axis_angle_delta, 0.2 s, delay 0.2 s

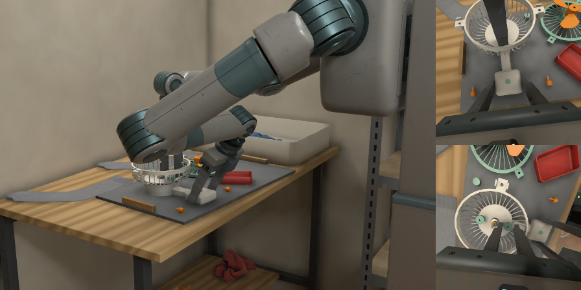R 608 49 76, 0 0 -100, -100 -6 0, 33. L 494 56 32, 50 -2 -87, -5 -100 0, 72. Base. Camera -400 1298 569, 54 -80 -25, -83 -56 0

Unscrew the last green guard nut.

right position: 0.0 0.0 -0.4; rotation: 0.01 -0.01 1.00 31.3; gripper: 1.4
left position: 0.0 0.0 0.0; rotation: 0.24 -0.97 -0.09 0.4; gripper: 6.1
base: 0.0 0.0 0.0
